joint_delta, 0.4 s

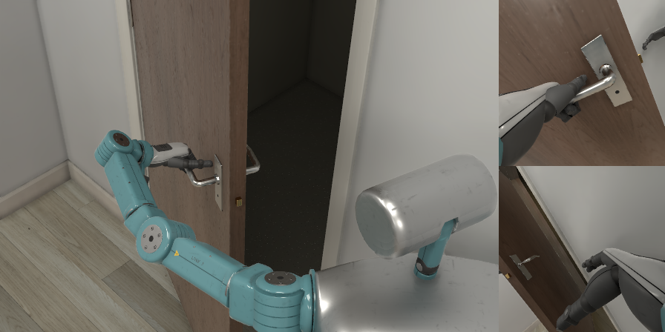R joints -13 25 -19 137 34 -24 56, 378 -50 915, 21 95 -25, 97 -18 13, 96, tips 15 -12 123, 21 106 124, 4 106 125. L joints 74 48 -27 38 102 -92 -66, 585 430 966, 4 -38 -92, -60 73 -33, 0, tips 66 -95 79, 22 -45 70, 5 -50 64. Torso joints 254. Camera -690 315 2202, 73 -2 -68, 0 -100 2

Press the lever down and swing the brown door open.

R502498500499499498500500 L518504499463485498457500t497499500i500500495m500500497
